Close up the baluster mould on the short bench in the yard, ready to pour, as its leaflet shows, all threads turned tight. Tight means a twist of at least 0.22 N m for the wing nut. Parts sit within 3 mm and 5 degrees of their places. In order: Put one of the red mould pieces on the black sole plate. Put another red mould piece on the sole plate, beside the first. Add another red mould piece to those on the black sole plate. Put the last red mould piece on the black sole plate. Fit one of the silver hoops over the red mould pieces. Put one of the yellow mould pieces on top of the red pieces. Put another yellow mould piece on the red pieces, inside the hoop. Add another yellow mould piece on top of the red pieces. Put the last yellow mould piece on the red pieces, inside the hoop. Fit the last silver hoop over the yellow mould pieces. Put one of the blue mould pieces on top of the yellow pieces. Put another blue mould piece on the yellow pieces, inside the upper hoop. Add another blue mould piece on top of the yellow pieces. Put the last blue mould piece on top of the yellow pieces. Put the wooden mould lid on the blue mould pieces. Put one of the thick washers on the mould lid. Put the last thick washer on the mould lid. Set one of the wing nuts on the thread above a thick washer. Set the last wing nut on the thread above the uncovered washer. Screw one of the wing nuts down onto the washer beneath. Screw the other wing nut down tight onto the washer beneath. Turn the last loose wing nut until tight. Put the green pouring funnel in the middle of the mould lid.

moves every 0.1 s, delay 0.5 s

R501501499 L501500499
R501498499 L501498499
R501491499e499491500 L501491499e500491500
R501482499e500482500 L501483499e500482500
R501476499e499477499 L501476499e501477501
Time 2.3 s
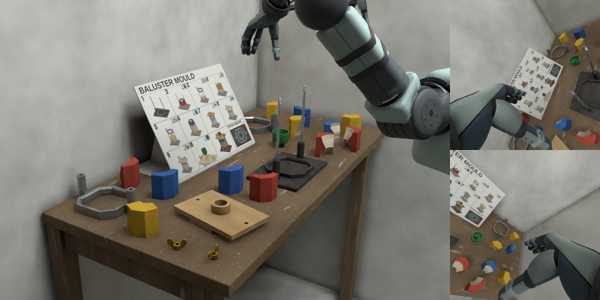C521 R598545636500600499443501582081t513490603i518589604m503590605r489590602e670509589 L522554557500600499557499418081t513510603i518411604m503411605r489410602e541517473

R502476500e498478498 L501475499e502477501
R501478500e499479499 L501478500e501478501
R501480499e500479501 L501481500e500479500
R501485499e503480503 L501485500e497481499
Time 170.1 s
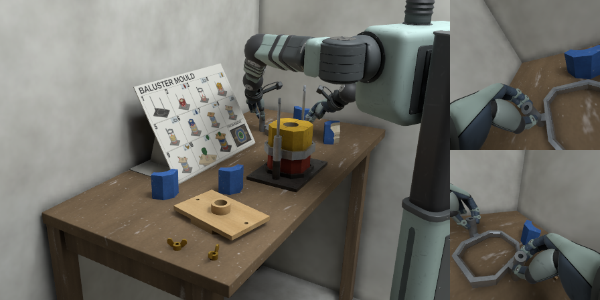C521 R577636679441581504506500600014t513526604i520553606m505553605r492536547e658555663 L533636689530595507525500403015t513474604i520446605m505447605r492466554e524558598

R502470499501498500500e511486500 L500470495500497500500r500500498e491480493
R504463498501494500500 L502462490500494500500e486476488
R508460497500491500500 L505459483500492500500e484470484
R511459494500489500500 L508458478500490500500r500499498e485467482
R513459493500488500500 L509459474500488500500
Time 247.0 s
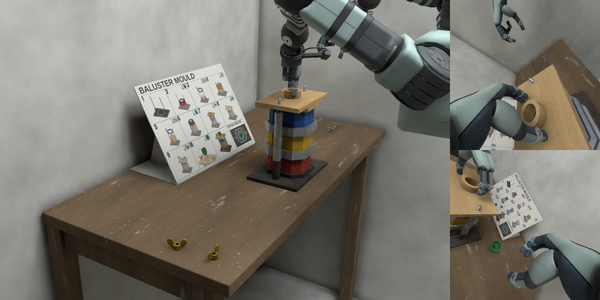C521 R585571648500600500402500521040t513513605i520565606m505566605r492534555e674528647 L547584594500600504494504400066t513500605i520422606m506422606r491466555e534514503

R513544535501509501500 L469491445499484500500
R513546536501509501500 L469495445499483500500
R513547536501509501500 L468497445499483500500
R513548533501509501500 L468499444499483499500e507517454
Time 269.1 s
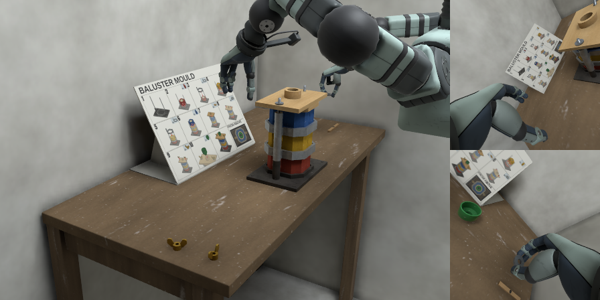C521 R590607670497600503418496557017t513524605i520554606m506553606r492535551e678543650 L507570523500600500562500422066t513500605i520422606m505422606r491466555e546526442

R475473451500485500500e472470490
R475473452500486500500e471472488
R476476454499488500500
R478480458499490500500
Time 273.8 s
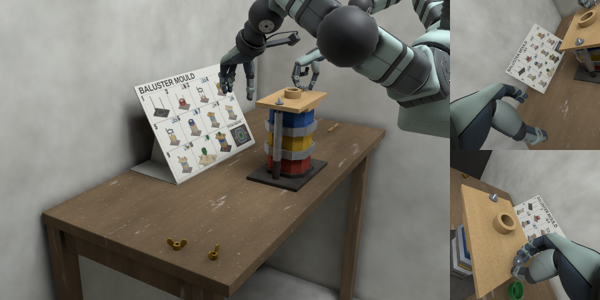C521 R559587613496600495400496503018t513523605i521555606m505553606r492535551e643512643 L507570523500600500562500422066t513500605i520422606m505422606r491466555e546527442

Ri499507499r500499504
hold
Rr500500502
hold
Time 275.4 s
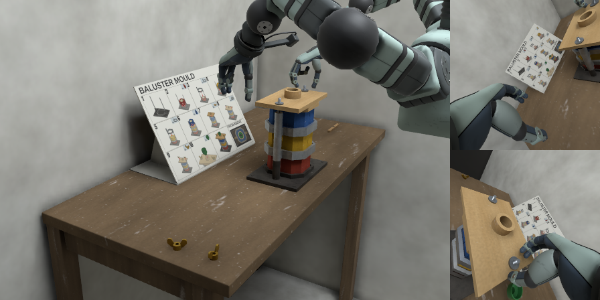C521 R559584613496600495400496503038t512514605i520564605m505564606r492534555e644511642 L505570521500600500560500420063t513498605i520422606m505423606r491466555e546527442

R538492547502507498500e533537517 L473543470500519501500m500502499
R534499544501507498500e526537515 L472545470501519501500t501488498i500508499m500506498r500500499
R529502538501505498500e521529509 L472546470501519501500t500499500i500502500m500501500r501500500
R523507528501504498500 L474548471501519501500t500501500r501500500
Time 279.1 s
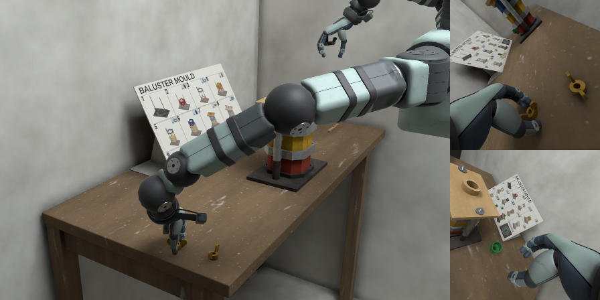C521 R585569646500600499402500520038t512514605i520564605m505564606r492534555e673528648 L474646486502600503493503400034t513484604i520438606m505437605r492466556e528560460

L501501498500501499500t500498500i500503500m500502500
Lt500495500i500506500m500505500
Lt500495500i500506500m500505500
Li500507500m500505500
Lt500495500i500507500m500505500
Lt500495500i500507500m500505500
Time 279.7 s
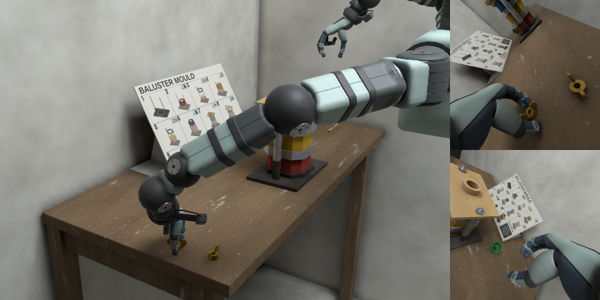C521 R585569646500600499402500520038t512514605i520564605m505564606r492534555e673528648 L474647486502600502493503400035t513485604i520438606m505437605r492466556e528561461

Lt500495500i500506500m500505500
Lt500495500i500504499m500505500
Lt500495500m500505500
L501502500t500496499i499504499m500501499
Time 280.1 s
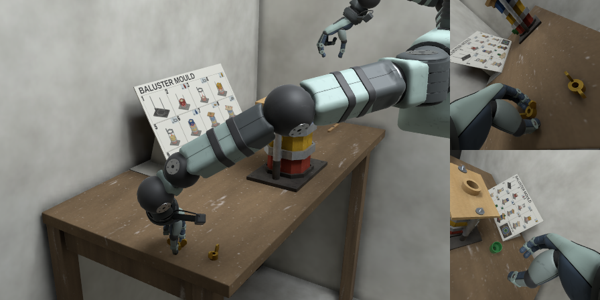C521 R585569646500600499402500520038t512514605i520564605m505564606r492534555e673528648 L474647486503600502492502400025t513481605i520444606m505442605r492466556e528561461

Lt501489497i499506498m500503498r500500498
Lt501483494i498509497m499506497
L501500500t502482494i498509497m499506497r500500497
L501494500t502482494i498510497m499507497
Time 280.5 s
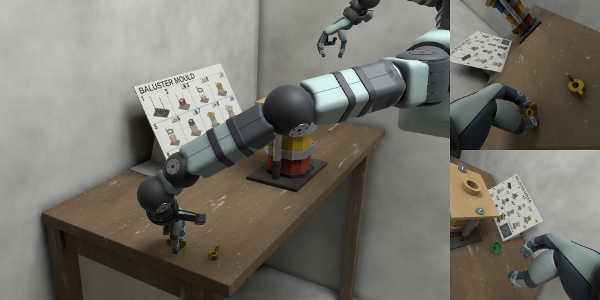C521 R585569646500600499402500520038t512514605i520564605m505564606r492534555e673528648 L474647486503600502492503400015t513477605i520451606m505448605r492466556e528561461

L501486500t502484495m500508497r500500498
L502476501r500500498
L504467504i498510496r500500498
L510461513e507471486
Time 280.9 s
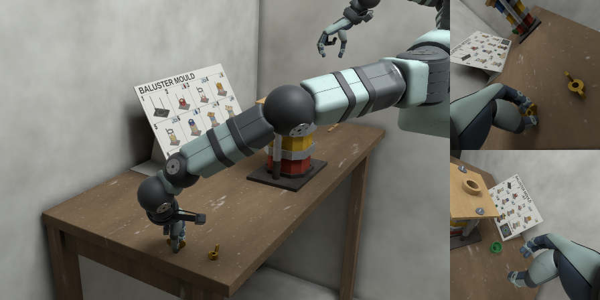C521 R585569646500600499402500520038t512514605i520564605m505564606r492534555e673528648 L474647486503600502492502400011t513475604i520453605m505450605r492466554e528561461

L517458523500500501500t502483494r500500498
L524459533
L529462540500500500500
L532465544r500499498
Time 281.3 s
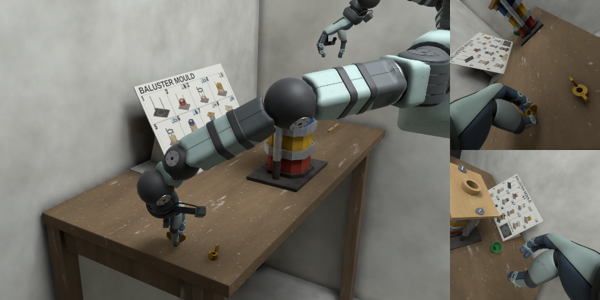C521 R585569646500600499402500520038t512514605i520564605m505564606r492534555e673528648 L474641486503600502492503400010t513475604i520453606m505450605r492466552e528556459

L533468545
L533470546500499500500
L533470546
L534470546r500499499e499491505
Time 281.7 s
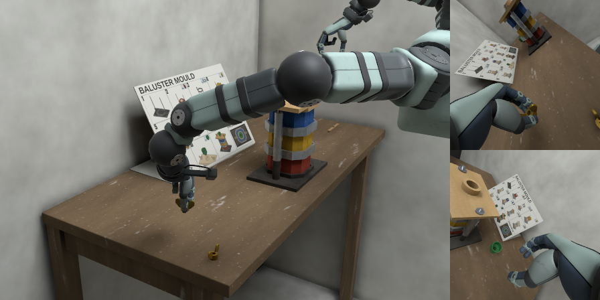C521 R585569646500600499402500520038t512514605i520564605m505564606r492534555e673528648 L480624496502600503492503400010t512475604i521454606m505450605r492466550e533544452

L534471546
L534472546
L534471547501499500500
L534471546
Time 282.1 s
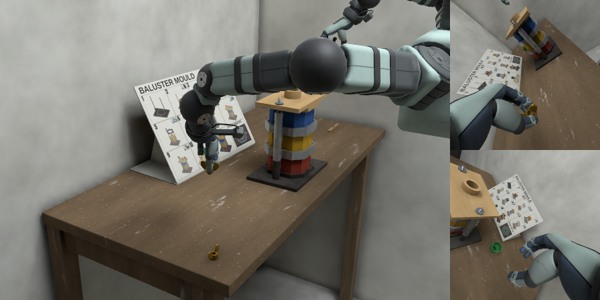C521 R585569646500600499402500520038t512514605i520564605m505564606r492534555e673528648 L493610515502600503493503400010t513475604i521454606m505450605r492465548e537539448

L534471546
L533471546
L534471546e496477536
L534472546500499500500e498478538
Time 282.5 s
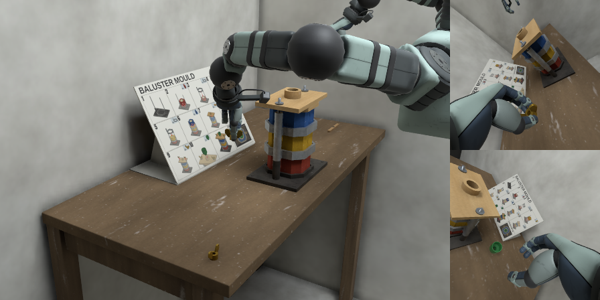C521 R585569646500600499402500520038t512514605i520564605m505564606r492534555e673528648 L505599533502600502494503400010t512475604i521454606m505450605r492464547e536533452

L534472546
L533471546
L534471546
L534472546
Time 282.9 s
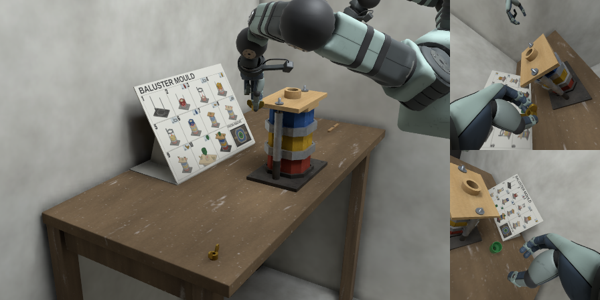C521 R585569646500600499402500520038t512514605i520564605m505564606r492534555e673528648 L520584556501600503495503400010t512475604i521454606m505450605r492464547e534523464

L534474546501499500500
L535481548e517487548
L535492548e517494550
L530512541e512503545
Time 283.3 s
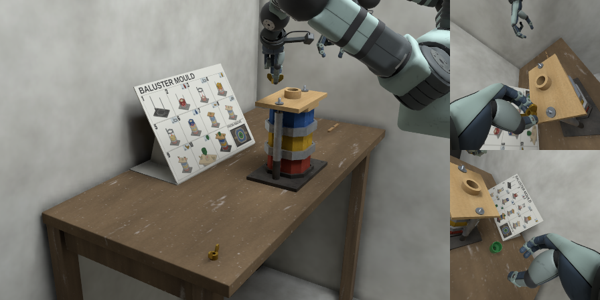C521 R585569646500600499402500520038t512514605i520564605m505564606r492534555e673528648 L534572576501600503496503400010t512475604i521454606m505450605r492464547e534512482

L522530530t504483494e505511537
L512537516e498515525
L505536506e494515515
L501528500e494513508
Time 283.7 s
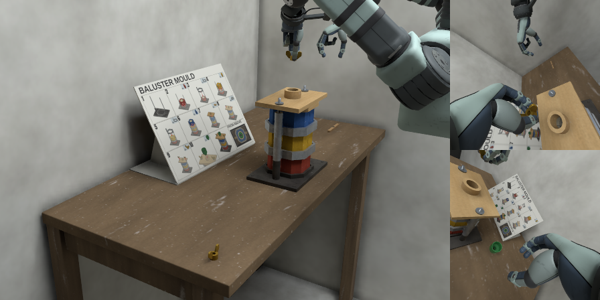C521 R585569646500600499402500520038t512514605i520564605m505564606r492534555e673528648 L548561597501600503497503400010t512475604i521454606m505450605r492464547e541504502

L501520499e495509505
R501500499 L501510499e497505502
hold
L500501498500499500500
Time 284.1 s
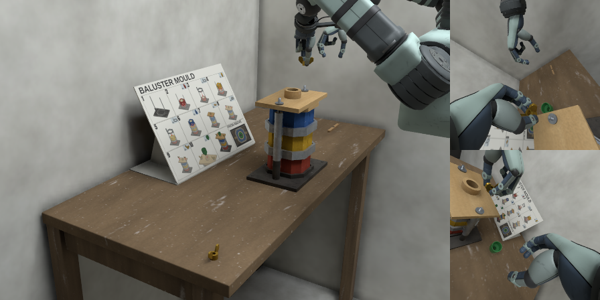C521 R585569647500600499402500520038t512514605i520564605m505564606r492534555e673528648 L558570611501600503497503400010t513474604i521453606m505450605r492464547e544507518

hold
Lt501484495i497510496
hold
hold
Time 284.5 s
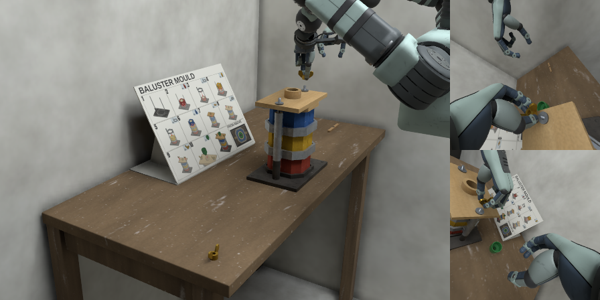C521 R585569646500600499402500520038t512514605i520564605m505564606r492534555e673528648 L558579612501600504497504400010t514474604i521453606m505450605r492464547e542511520

hold
L500501498
hold
hold
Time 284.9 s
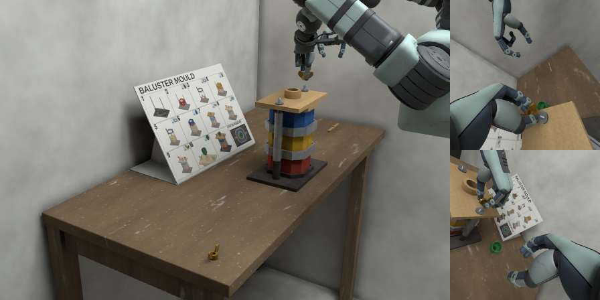C521 R585569646500600499402500520038t512514605i520564605m505564606r492534555e673528648 L558579612501600503497503400010t514474604i520453606m505451605r492464547e542511520

hold
hold
hold
hold
hold
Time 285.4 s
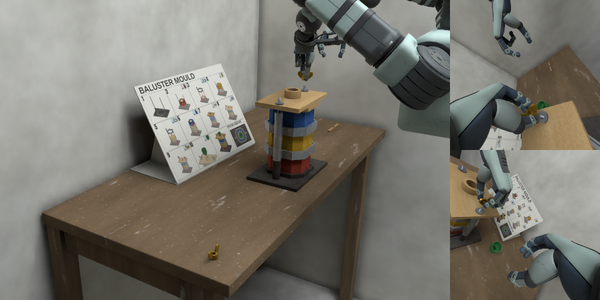C521 R585569646500600499402500520038t512514605i520564605m505564606r492534555e673528648 L558580612501600503497503400010t513475604i520453606m505451605r492464547e542511520

hold
L501503499501500499500
L501506499501500498500
L500508500501500497500
L500507500
L501506499501500499500
L501505499
L500504499
L500503499
L501503499
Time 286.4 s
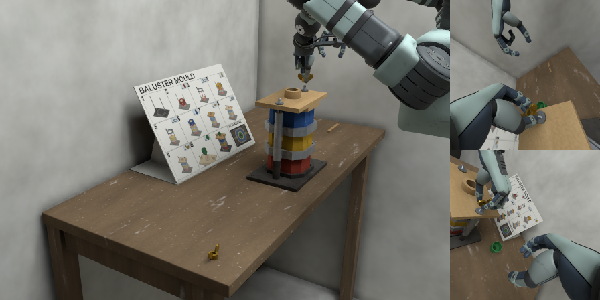C521 R585569646500600499402500520038t512514605i520564605m505564606r492534555e673528648 L558582612503600504498505400010t513475604i520453606m505451605r492464547e540513520

hold
hold
hold
hold
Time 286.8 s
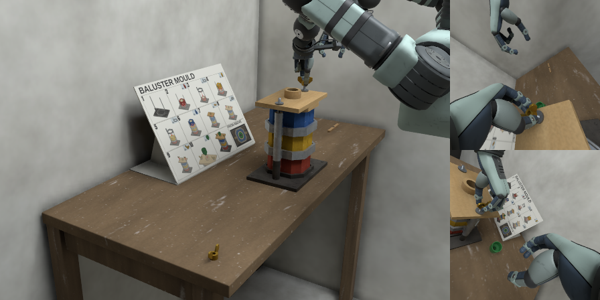C521 R585569646500600499402500520038t512514605i520564605m505564606r492534555e673528648 L558584612504600505498505400010t513475604i520453606m505451605r492464547e540514520

hold
hold
hold
hold
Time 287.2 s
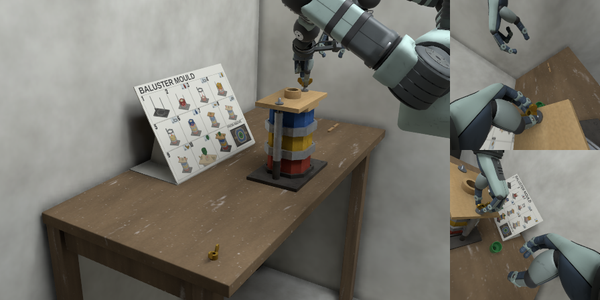C521 R585569646500600499402500520038t512514605i520564605m505564606r492534555e673528648 L558585612504600505498505400010t513475604i520453606m505451605r492464547e540515521

L500502498
L500504498
L501505499
L501505499t502487496i499507497m500505497
Lt500496499i500503499m500502499
Lt500501500i500499500m500499500
hold
Li499499500m500499500
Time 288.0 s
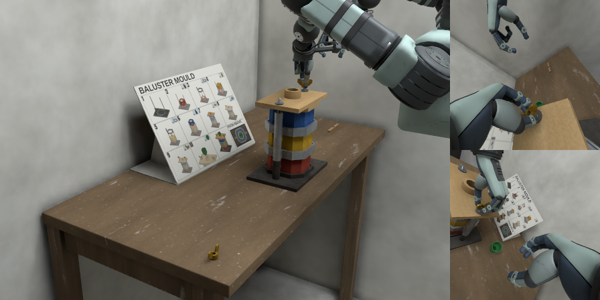C521 R585569646500600499402500520038t512514605i520564605m505564606r492534555e673528648 L558585612504600505498505400010t513475604i520453606m505451605r492464547e539515521

Lt500501500i499499500m500499500
Lt500503500i500497500m500497500
Lt500507500i500491499m500493500r500501502
L500500499t500508500i500486499m500490500r500502505
Lm500491500r500502505
Lt500503500i500494500r500501505
Lt500499500r500500504
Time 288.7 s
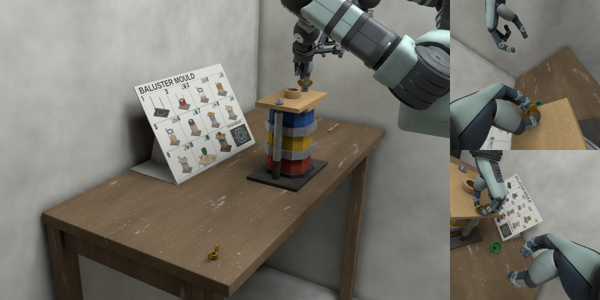C521 R585569646500600499402500520038t512514605i520564605m505564606r492534555e673528648 L558586612504600505498505400015t513477605i520451606m505449605r492464547e539515521

Lt500499500
hold
Lr500500501
hold
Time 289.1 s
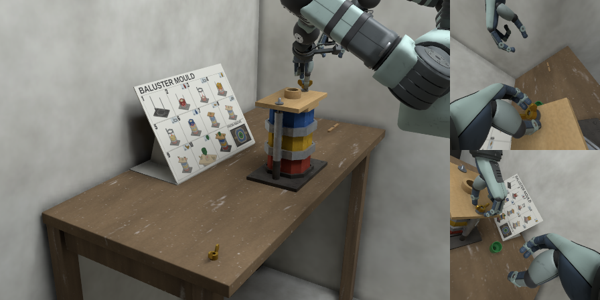C521 R585569646500600499402500520038t512514605i520564605m505564606r492534555e673528648 L558586612504600505498505400033t512484605i520439605m505439605r492466551e539515521

hold
L501491499
L500480498
L500468496500499500500
L498463491500497500500
L490467476500494500500e501484473
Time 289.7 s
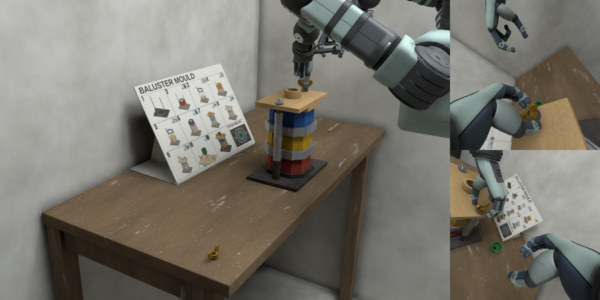C521 R585569646500600499402500520038t512514605i520564605m505564606r492534555e673528648 L558586612504600505498505400034t513484605i520438605m505437605r492466555e539515521

L481476460500492500500e494488459
L475492448500490501500e489495451
L473507443500489501500
L473517444499488500500
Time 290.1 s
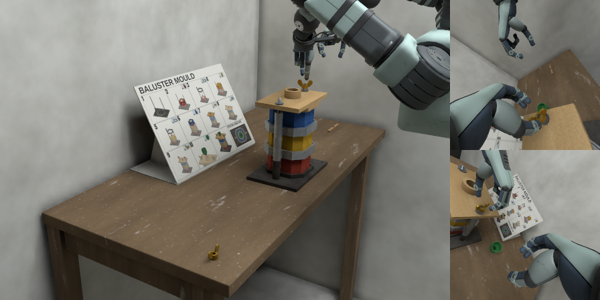C521 R585569646500600499402500520038t512514605i520564605m505564606r492534555e673528648 L558576611504600505499505400034t513484605i520438605m505437605r492466555e541511519

L474521445499488500500
L475523446499488501500
L474524446499487501500e495519452
L474524446499486500500e497524452
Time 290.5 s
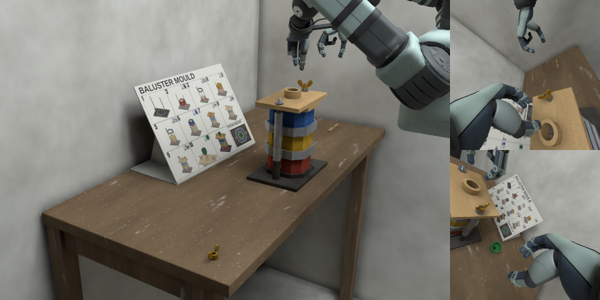C521 R585569646500600499402500520038t512514605i520564605m505564606r492534555e673528648 L551568597503600506510506401034t513484605i520438605m505437605r492466555e539506503

L474524445499486500500
L474523445500486501500
L474523446499486501500
L475524446499486501500
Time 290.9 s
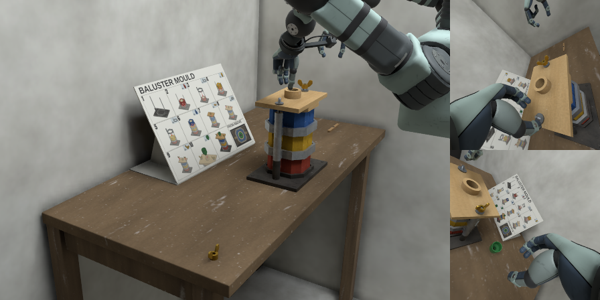C521 R585569646500600499402500520038t512514605i520564605m505564606r492534555e673528648 L539577571501600506529505405034t513484605i520438605m505437605r492466555e536510481

L475523446499486501500
L474523446499486500500
L474523446499486500500
L474524445499486501500
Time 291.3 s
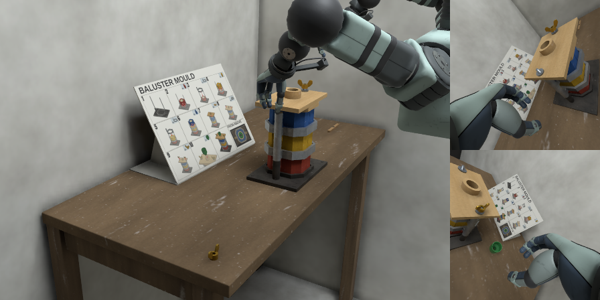C521 R585569646500600499402500520038t512514605i520564605m505564606r492534555e673528648 L528587547500600506548505413034t513484605i520438605m505437605r492466555e536522459

L474524446499486501500
L475524446499487500500e531546481
L475525446499488500500e532539485
L475528447499488501500
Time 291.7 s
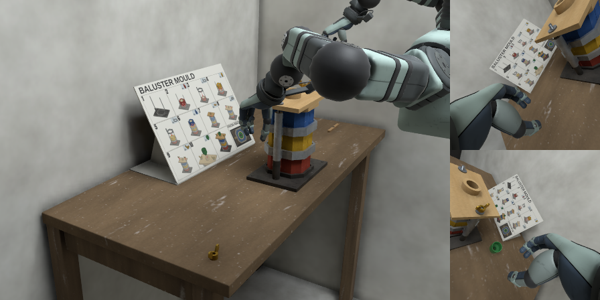C521 R585569646500600499402500520038t512514605i520564605m505564606r492534555e673528648 L517597524499600504565504424034t513484605i520438605m505437605r492466555e544539440

L476531450499489501500
L479535457500490501500
L484538465500491500500
L490538478499494500500
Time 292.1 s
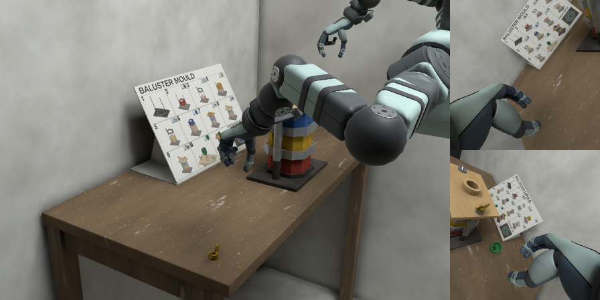C521 R585569646500600499402500520038t512514605i520564605m505564606r492534555e673528648 L506607501498600503579503438034t513484605i520438605m505437605r492466555e557561428

L495535491499497501500
L499526498
L501517499
L501509500e502506501
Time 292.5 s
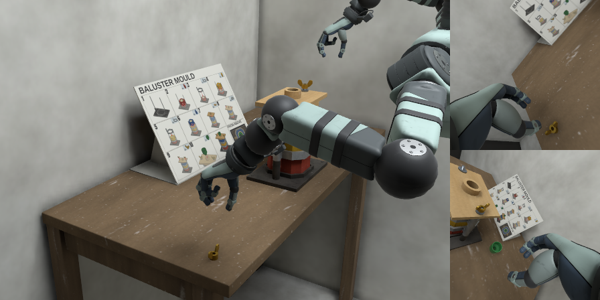C521 R585569646500600499402500520038t512514605i520564605m505564606r492534555e673528648 L496621481497600503587504451034t513484605i520438605m505437605r492466555e568573425

L500505500
hold
L501502500
L501501500
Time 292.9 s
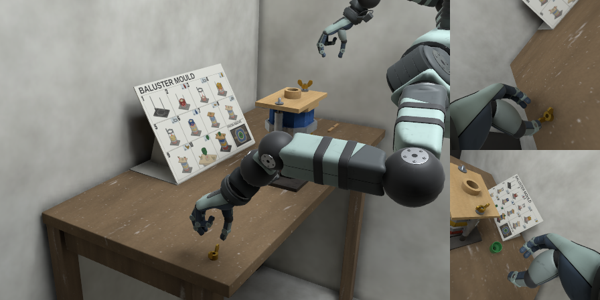C521 R585569646500600499402500520038t512514605i520564605m505564606r492534555e673528648 L494634477497600501589503455034t513484605i520438605m505437605r492466555e572577425

hold
hold
hold
hold
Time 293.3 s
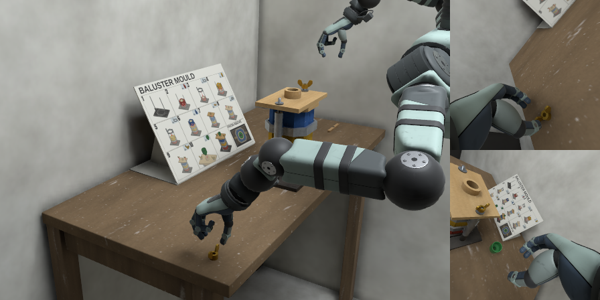C521 R585569646500600499402500520038t512514605i520564605m505564606r492534555e673528648 L494636477497600501589503455034t513484605i520438605m505437605r492466555e572578425

L501501501
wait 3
L501507501501500499500
L502515503
L501520502
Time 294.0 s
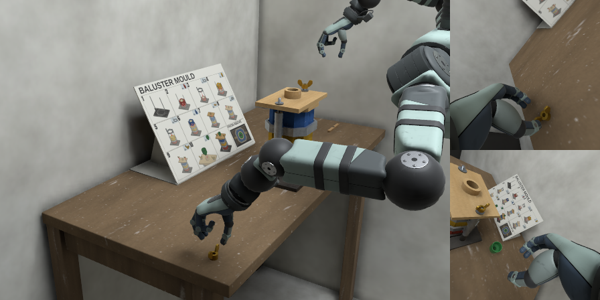C521 R585569646500600499402500520038t512514605i520564605m505564606r492534555e673528648 L495636477497600501589503455034t513484605i520438605m505437605r492466555e572578425

L501521501501501500500
L501517500
L501511500e502506502
L500506500
L501505500
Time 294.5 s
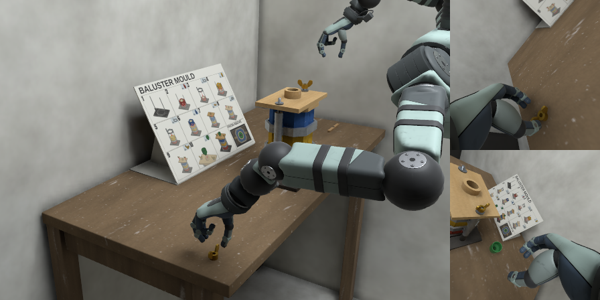C521 R585569646500600499402500520038t512514605i520564605m505564606r492534555e673528648 L495639478498600502589503455034t513484605i520438605m505437605r492466555e572579425

hold
hold
L500501500
hold
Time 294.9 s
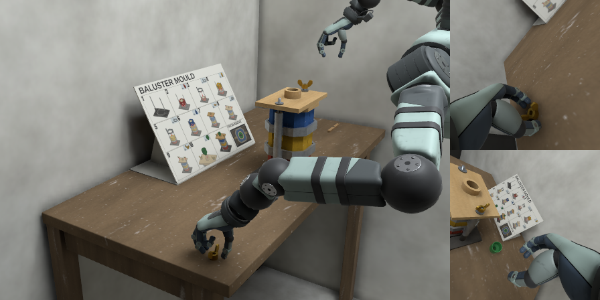C521 R585569646500600499402500520038t512514605i520564605m505564606r492534555e673528648 L495646478498600503589503454034t513484605i520438605m505437605r492466555e572581426

hold
hold
L501501499
L501501498499500500500t500498500i500501500m500502500
Lt500495500i500504500m500505500
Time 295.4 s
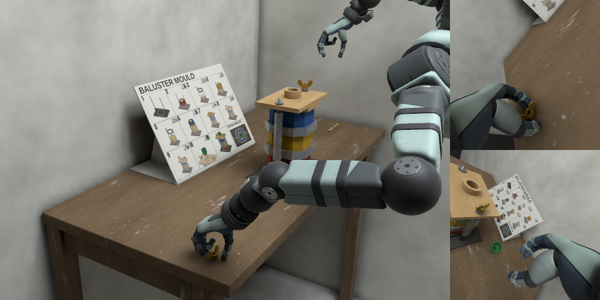C521 R585569646500600499402500520038t512514605i520564605m505564606r492534555e673528648 L495647478498600503589503454035t513484605i520438605m505437605r492466555e572581426

Lt500495500i500504500
Lt500495500i500504500m500505500
L500501500t500496500i500504500m500505500
Lt500496500i500504500m500505500
Lt500495500i500504500m500505500
Li500504500m500505500
Lt500495500i500504500m500505500
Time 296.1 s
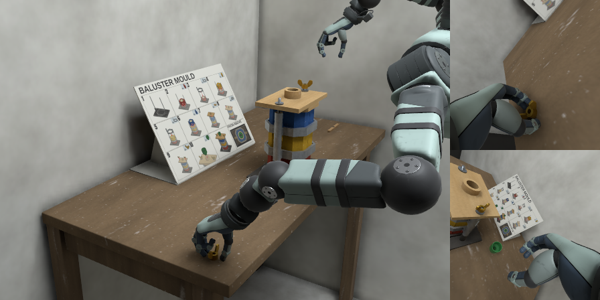C521 R585569646500600499402500520038t512514605i520564605m505564606r492534555e673528648 L495647478498600502589503454028t513481605i520441605m505441605r492466555e572581426

Lt500499500i500504500m500501500
Li500505500
Lt500494499i500501500m500503499
Lt501487496i499503498m499507497r500500498
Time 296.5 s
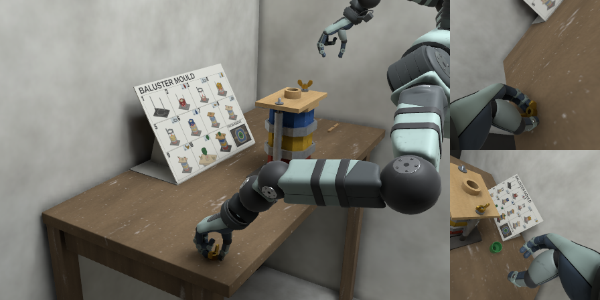C521 R585569646500600499402500520038t512514605i520564605m505564606r492534555e673528648 L495647478498600502589503454018t513476605i520445605m505447605r492466555e572581426

Lt501485495i499504498
L501500500i499505498r500500497
L501494500t501488496i499507498m500507497
L501487500r500500498
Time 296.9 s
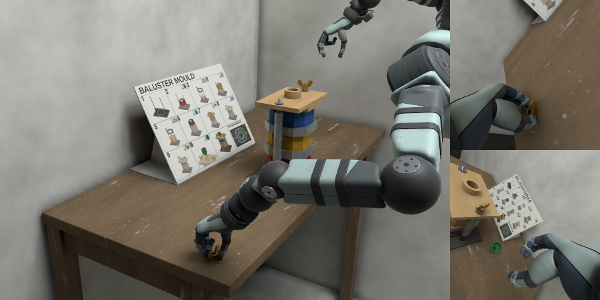C521 R585569646500600499402500520038t512514605i520564605m505564606r492534555e673528648 L495647478498600502589503454014t513475605i520449606m506449606r492466555e571581426

L501477501r500500498
L502470503500501500500e498492498
L507464513500503500500t500488497m500506498r500500498e495491499
L511460524500505500500e489488500
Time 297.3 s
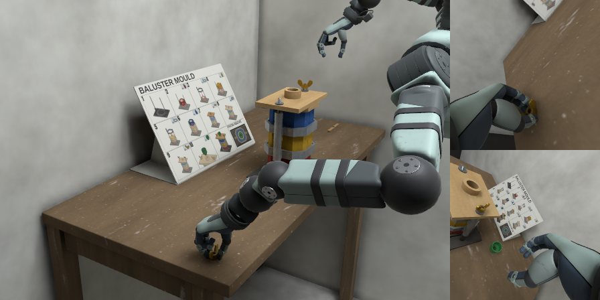C521 R585569646500600499402500520038t512514605i520564605m505564606r492534555e673528648 L495647478498600502589503454011t513473604i520448605m505450605r492466554e572581426

L516460535500507500500t500487496r500500498
L519462543500508500500t500485495i499507498m500507497r500499498
L521466548500508500500
L522469549500509500500t501483494i499509497m499508496
